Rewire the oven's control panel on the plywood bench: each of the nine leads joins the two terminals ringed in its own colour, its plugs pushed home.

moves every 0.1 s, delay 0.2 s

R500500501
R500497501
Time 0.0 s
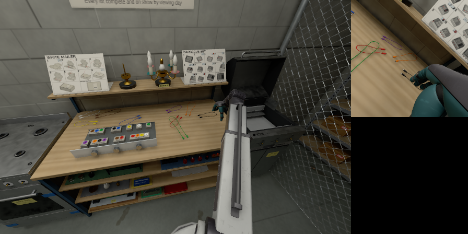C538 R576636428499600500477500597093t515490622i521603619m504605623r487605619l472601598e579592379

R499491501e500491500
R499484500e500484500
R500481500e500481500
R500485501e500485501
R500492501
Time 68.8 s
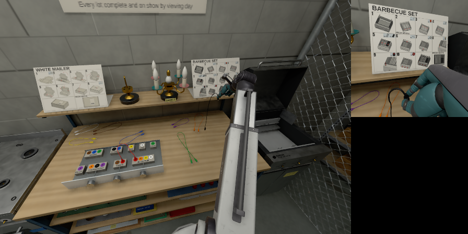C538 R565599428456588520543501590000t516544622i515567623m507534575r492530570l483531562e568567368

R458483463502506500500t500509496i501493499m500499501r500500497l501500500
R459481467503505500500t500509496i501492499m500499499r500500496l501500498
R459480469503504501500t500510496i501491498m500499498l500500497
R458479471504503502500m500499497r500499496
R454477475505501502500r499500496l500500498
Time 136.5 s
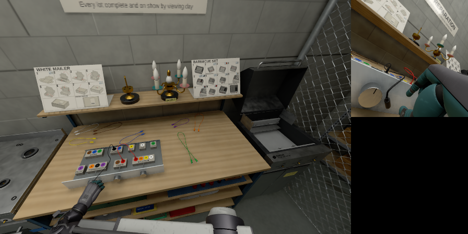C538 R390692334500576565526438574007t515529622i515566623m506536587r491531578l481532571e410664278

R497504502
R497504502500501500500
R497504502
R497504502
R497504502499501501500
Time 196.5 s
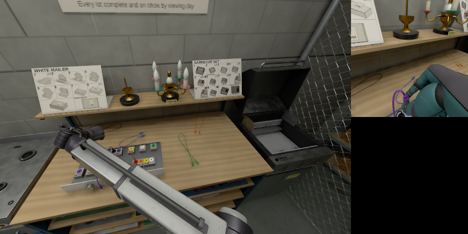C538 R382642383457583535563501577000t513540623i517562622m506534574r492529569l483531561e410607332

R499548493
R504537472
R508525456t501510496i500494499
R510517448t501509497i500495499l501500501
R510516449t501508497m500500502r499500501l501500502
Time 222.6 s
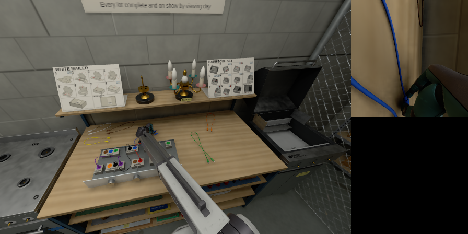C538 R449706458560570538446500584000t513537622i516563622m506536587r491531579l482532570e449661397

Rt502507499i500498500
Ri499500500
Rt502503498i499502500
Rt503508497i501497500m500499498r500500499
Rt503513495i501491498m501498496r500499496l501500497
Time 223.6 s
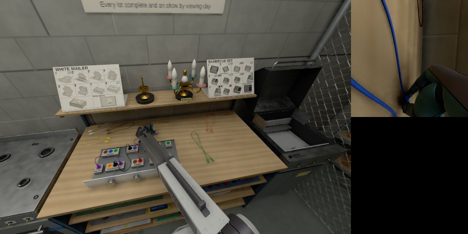C538 R449704459560570538446500584000t513540622i516562622m506537585r492530575l483531566e449660398

R501493500t502511496i501494499m500498496r500499496l501500496
R501491500t501508498i500497500m500498496r500499496
R501491501t501507498m500498496r500500496l500501499
Rm500499496l500501501
Rm501499496
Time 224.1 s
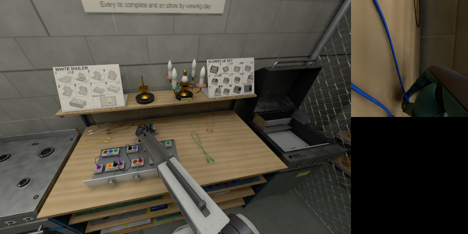C538 R449701459560570538446500584000t514541622i516563622m506536582r492529569l484531560e450657397

hold
hold
R501484499502500502500
R502467496503502504500t500506498m500498498r500501500l500500503
R505453486503507510500t499506498
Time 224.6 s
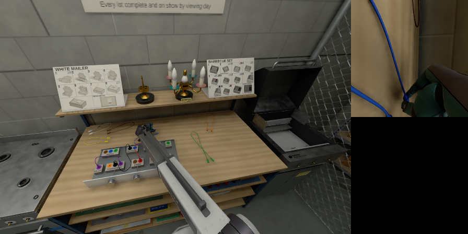C538 R449698459559570539446499584000t515541622i516563622m507536579r492529569l483531560e450655397

R507445476503513515500m500498499
R510445465502516518500
R511450458502518519500t500508497i501495499m500499498
R513454454501518520500t500509497r500500498l501500500
R515455455501518520500t500510496i501494499m500499496r500499496l501500499
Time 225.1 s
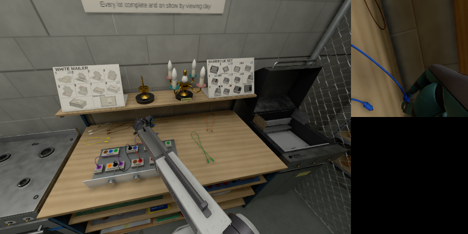C538 R452674446548581532465484592000t514540623i516563622m507535579r492530570l483531562e453636387

R516451462501519521500t500510496i501493499l501500498
R517445472502521522500t500511496i501491498m500499496r500499496l500500498
R518440483502522522500m500499496r500500496l500500498
R517437493503521522500m500499496r500500496l500500498
R515435498503521522500m501499496
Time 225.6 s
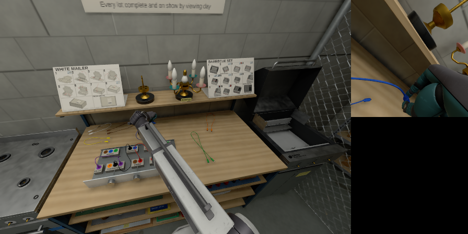C538 R459644426519596522513475596000t513541622i516563622m506535576r492529567l483531559e464605367

R513434499503520521500
R510433500503520521500
R506433501503519521500t502511496m500499497r499500498l501500500
R504434501502518520500
R504436501502517519500
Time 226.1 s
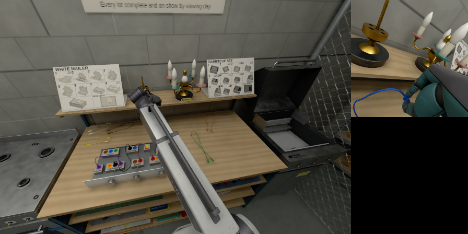C538 R463609424489596526555484582000t512541622i516563622m507534573r492529565l483531557e469575366

R504440500502515517500
R503446500502512514500
R502456501502507510500
R502465501503503506500
R502474501503501503500
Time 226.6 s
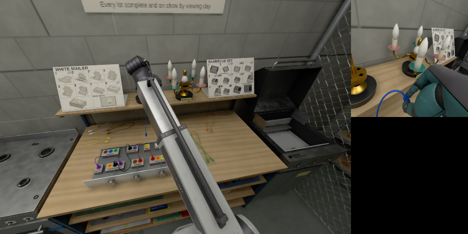C538 R463581423471589534575499566000t513541622i516563622m507534572r492529564l483531557e471552367

R501482501502500501500
R501491501t502509497i501493499m500499498
Rt502506498i501496500m500499501r500501500l501500502
Rt502505498i501497499m500499503r500501502l501500504
Rm500500505r500501503l501500505
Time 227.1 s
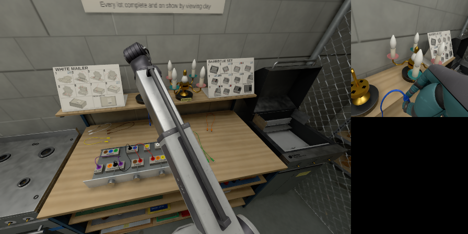C538 R463570423468587537576500565000t513541622i516563622m507533571r492529564l483531557e472542367

Rt501506498r499500503l500500505
hold
Rm500500504r500500501
hold
hold
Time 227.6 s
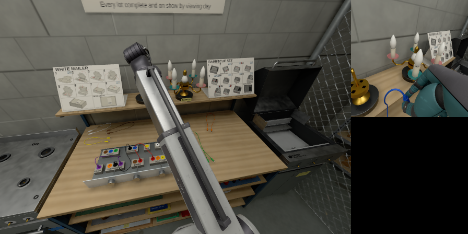C538 R463570423468587537576500565000t514541622i516563622m507533574r492529569l482531562e472542367

hold
hold
hold
hold
hold
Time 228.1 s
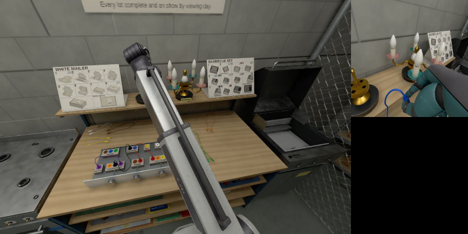C538 R463570423468587537576500565000t514540623i516563622m507533574r492530570l483531562e472542367

hold
hold
hold
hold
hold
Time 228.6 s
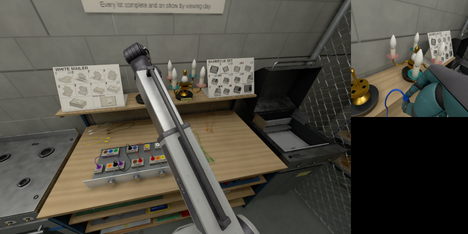C538 R463570423468587537576500565000t514540623i516563622m507533574r492530570l483531562e472542367

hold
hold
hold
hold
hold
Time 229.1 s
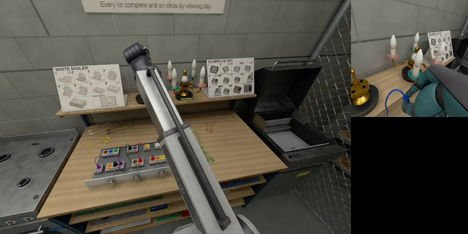C538 R463570423468587537576500565000t514540623i516563622m507533574r492530570l483531562e472542367

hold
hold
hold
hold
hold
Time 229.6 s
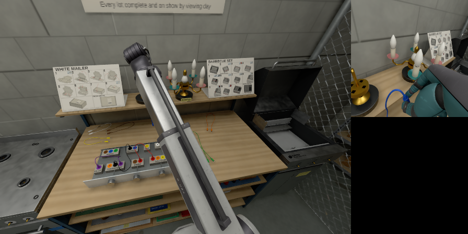C538 R463570423468587537576500565000t514540623i516563622m507533574r492530570l483531562e472542367

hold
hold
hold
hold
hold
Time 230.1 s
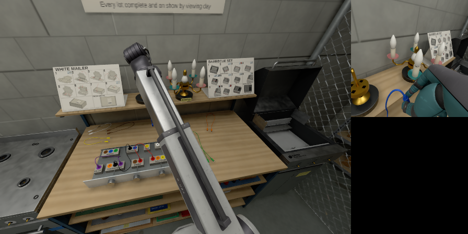C538 R463570423468587537576500565000t514540623i516563622m507533574r492530570l483531562e472542367

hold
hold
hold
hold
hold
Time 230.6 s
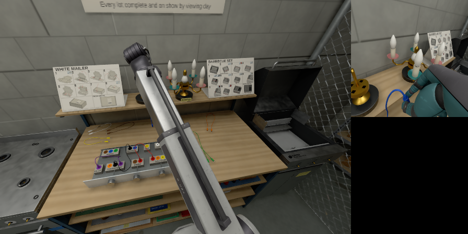C538 R463570423468587537576500565000t514540623i516563622m507533574r492530570l483531562e472542367

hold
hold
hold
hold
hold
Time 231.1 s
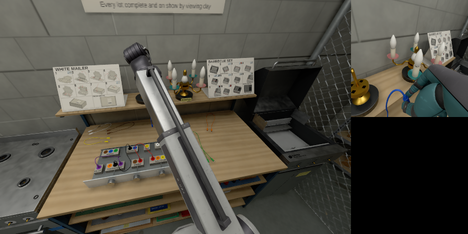C538 R463570423468587537576500565000t514540623i516563622m507533574r492530570l483531562e472542367

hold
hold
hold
R496500494501499501500
R491500485
R487500479502498501500
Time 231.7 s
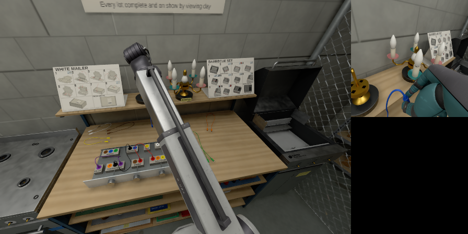C538 R463570423467587537576500565000t514540623i516563622m507533574r492530570l483531562e472542365

R484500476502497502500
R482500475501497502500
R480499473501496502500
R477499467502495502500
R473500459502495503500
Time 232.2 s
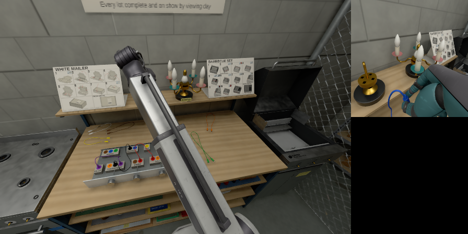C538 R454570411464585539573500569000t514540623i516563622m507533574r492530570l483531562e467544352

R470501453502494503500
R469501451502493504500
R469501450502492504500t501508497i500495499
R469501450501492504500t501509497i500494499m500500502r499500498l501500500
R468501450501492503500t501510496i500493499m500500501r500500497l501500499
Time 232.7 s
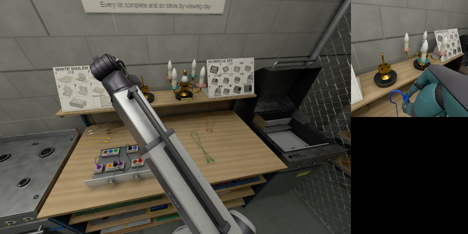C538 R438569387455581538565500576000t514540623i516563622m507533574r492530570l483531562e460546329

R468501450501492503500t501511496i501492499m500500499r500499496l501500498
R468500450500491504500m500499498r500499496l501500497
R468500450500491504500m500499497r500500496
R468501450500491503500l501500498
R469503451500492502500r500500497
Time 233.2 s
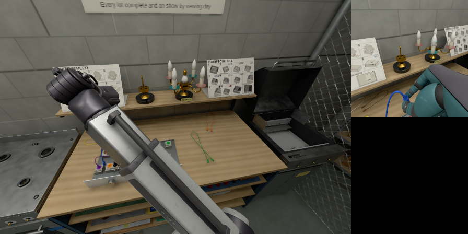C538 R422569362446577534554501584000t513541622i516563622m507533573r492529567l483531560e454548310

R470510454499493501500
R473517459498494500500
R477525466498495498500
R482528473498497497500
R484527476499497497500
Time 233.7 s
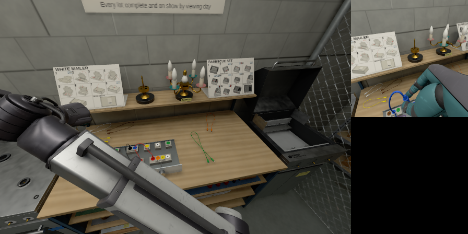C538 R404575333440576526542502591000t513541622i516562622m507533572r493529564l483530557e444554288

R484523477499497498500
R487522481499498498500
R492522486499499498500
R497524494499500497500t502508497i501496499
R500525500499501496500i501497499m500500501r499501500l501501502
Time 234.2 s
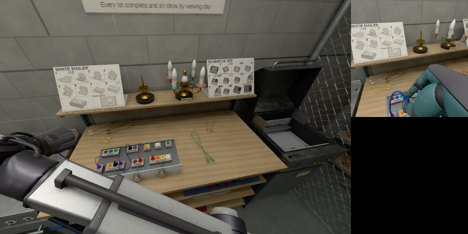C538 R396589320443579523539501592000t513541622i516562622m507533572r493529564l483530557e438564279

R501516502t502507498i500498500m500500503r499501502l501501504
R501506502499501499500m500500504r499501503l500500505
Rt501506498i500497499m500500505r499500503
Rl500500503
hold
